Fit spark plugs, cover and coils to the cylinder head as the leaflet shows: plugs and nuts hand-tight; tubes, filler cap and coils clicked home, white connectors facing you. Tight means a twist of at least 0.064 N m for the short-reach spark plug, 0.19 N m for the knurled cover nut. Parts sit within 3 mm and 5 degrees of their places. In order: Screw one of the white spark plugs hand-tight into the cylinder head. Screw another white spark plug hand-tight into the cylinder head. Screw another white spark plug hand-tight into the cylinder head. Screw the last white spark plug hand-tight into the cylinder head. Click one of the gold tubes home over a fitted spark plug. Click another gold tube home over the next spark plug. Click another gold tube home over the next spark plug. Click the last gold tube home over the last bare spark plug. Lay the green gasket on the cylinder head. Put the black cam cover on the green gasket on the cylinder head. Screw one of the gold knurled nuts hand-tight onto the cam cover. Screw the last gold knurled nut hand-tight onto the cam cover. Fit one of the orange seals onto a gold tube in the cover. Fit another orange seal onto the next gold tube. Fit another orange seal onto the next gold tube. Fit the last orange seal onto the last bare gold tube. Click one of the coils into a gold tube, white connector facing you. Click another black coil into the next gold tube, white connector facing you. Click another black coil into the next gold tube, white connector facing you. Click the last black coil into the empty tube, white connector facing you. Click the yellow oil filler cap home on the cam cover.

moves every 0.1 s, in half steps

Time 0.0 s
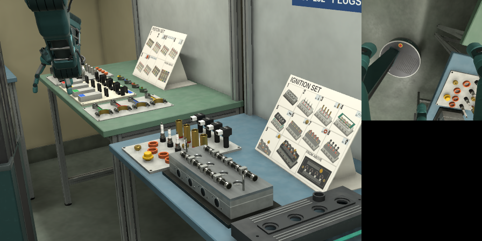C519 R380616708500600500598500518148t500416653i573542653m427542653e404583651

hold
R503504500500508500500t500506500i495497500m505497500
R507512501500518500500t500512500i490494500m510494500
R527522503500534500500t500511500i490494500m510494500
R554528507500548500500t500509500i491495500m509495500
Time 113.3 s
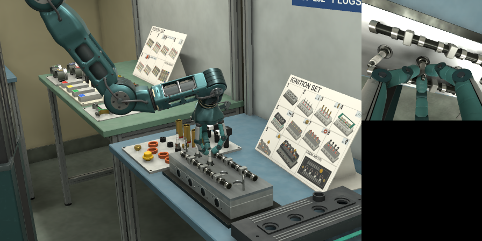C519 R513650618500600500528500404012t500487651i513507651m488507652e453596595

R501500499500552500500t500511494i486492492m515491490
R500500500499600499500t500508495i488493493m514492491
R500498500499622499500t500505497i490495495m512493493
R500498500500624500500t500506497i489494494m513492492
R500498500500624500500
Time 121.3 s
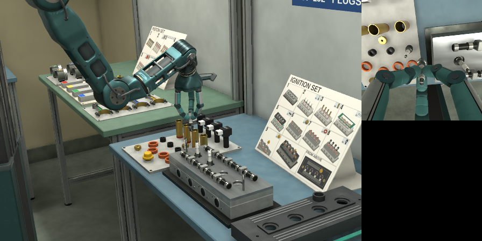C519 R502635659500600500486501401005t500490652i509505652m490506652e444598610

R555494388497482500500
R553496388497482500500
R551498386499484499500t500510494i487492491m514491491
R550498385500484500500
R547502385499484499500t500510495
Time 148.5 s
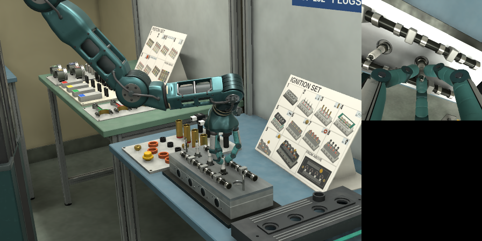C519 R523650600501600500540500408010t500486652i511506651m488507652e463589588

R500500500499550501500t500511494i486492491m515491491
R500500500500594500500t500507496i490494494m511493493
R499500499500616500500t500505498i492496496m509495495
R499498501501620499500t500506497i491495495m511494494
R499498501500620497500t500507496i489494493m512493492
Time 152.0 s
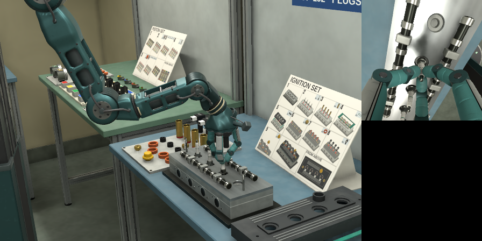C519 R522650600500600500404500471006t500489650i509505651m490506651e440602593

R500500500500404500500
R500500500500382500500
R501500501500380500500
R503500500501380501500
R503500500501380501500i498499499
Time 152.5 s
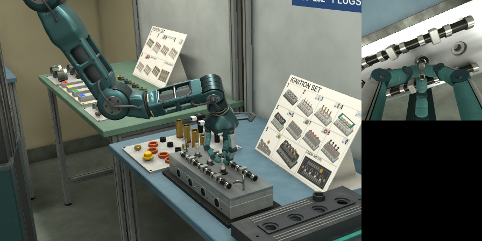C519 R522650600500600499470499405009t500487651i511506651m489506651e451597589

R500500500501380501500
R500498500500390500500t500498501i500500501
R500498500500434500500t500503499i495497497m506496497
R500500500500488503500t500508496i489494493m512493493
R500500500499550501500
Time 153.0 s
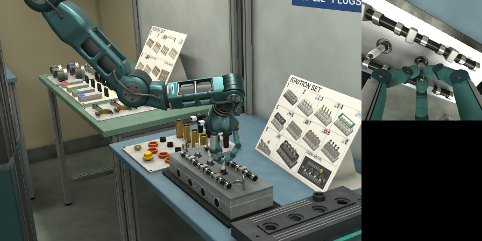C519 R523650600500600500538500408007t500488650i509505650m490506651e463589588

R500500500500594500500t500505498i493496496m508495496
R500498500500616500500t500505498i493496496m509495495
R500498500500620500500t500506497i491495495m510494494
R499500501499620499500t500508496i489494494m512493493
R499500501500620497500
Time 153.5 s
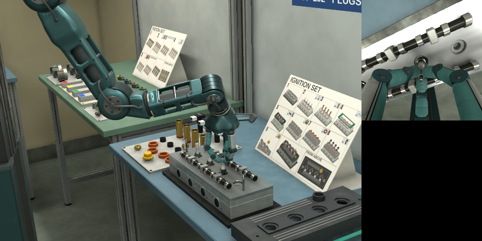C519 R523650600499600499446499416006t500488650i509505650m490506650e448599589

R499498501500620497500
R500498503500610497500t500506497i491495495m509495495
R501498501500568497500t500502499i497498498m503498498
R501498501499512499500t500499500i501500500m499500500
R501500501499450501500
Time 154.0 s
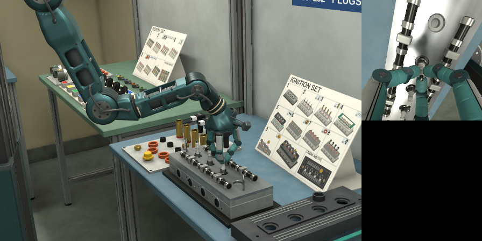C519 R522650600500600500404500471008t500488651i510506651m489506651e440602593

R500500500499406501500
R500500500500384500500t500501500i498499499
R500500500501380501500
R501500499501380501500
R501500499501380501500m502499499
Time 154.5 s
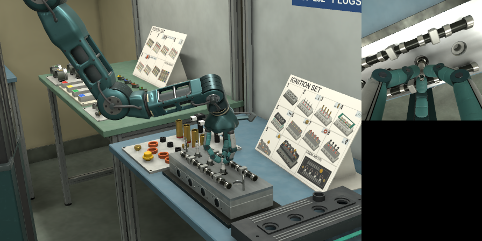C519 R523650600500600499469499405009t500487651i511506651m489507651e451597589

R501500501501380501500t500501499i498499499
R500500500500388503500t500499500i500500501m501500500
R500500500499432501500t500504498i495497497m506497497
R500500500499488501500t500509496i489494493m512493493
R500500500499550501500i490494494
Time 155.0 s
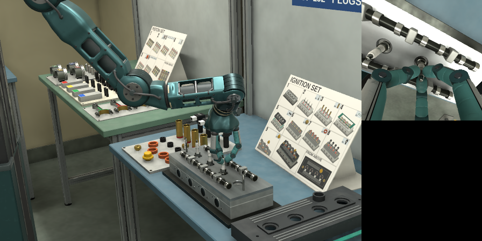C519 R523650600500600500538500408006t500488650i509505650m489506651e463589588

R499500499500594500500t500505498i493496497m509495496
R499498499500616500500t500505498m509495495
R497500500501620499500t500507497i491495495m511494494
R499500501501620499500t500509495i489494493m512493492
R499500501499620499500m513493492
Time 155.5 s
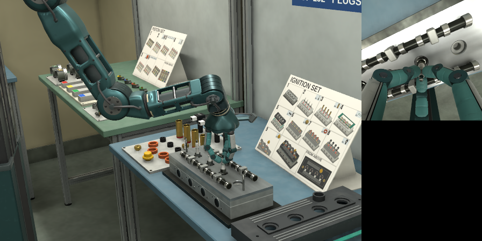C519 R523650600499600500446500416006t500489651i509505650m490506651e448599589

R499500501499620499500
R499498501499612499500i489494493
R500498503500572497500
R501498501499528499500
R501498501
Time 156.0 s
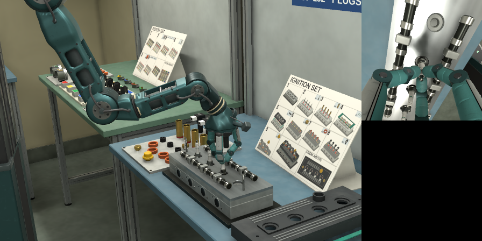C519 R522650600500600500403500475005t500489650i509505650m490506651e440602593

hold
Rt500506497i491495495m509495495
R501498501499494499500t500502499i497498498m503498498
R501498501499482499500t500499500i501500500m499500500
R499500501499444501500
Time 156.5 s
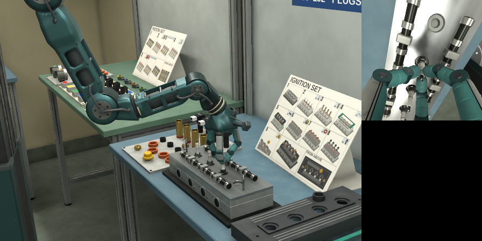C519 R523650600501600500404500471008t500488651i510506651m489506651e440602593

R500500500499406501500
R500500500500384500500
R501500499501380501500
R503500500501380501500i498499499
R503500500501382501500
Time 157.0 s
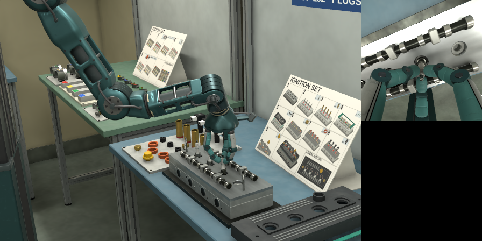C519 R523650600500600499470499405009t500487651i511506651m489506651e451597589

R501500501500380500500t500501500i498499499
R500500500500388500500t500498501i500500501
R500498500500432503500t500503499i495497497m506496497
R500498500500488503500t500508496i489493493m512493493
R500500500500550500500
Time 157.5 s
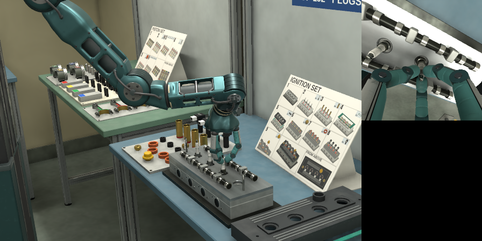C519 R523650600500600500539500408007t500488651i509505650m490506651e464589588

R500500500499596499500t500505498i493496496m508495496
R500498500499616499500i493496496m509495495
R499498501501620499500t500506497i491495495m510494494
R499500501501620499500t500508496i489494494m512493493
R499500501500620500500t500509495i488493493
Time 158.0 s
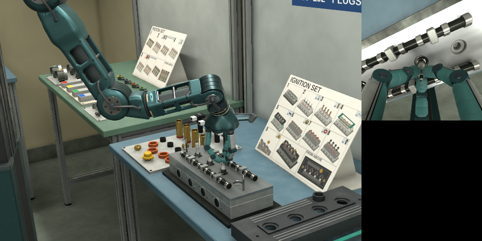C519 R523650600499600500446500416006t500488651i509505650m490506650e448599589

R499500501499620499500
R500498503500610497500t500506497i491495495m509495495
R501498501500568497500t500502499i497498498m503498498
R501498501499512499500t500499500i501500500m499500500
R501500501497450500500
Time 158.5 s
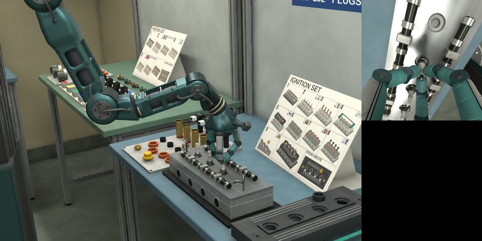C519 R522650600500600500404500471008t500488651i510506651m489506651e440602593

R500500500499406501500
R500502500500384500500
R501500499500380500500i498499499
R501500499500380500500
R501500499501380501500
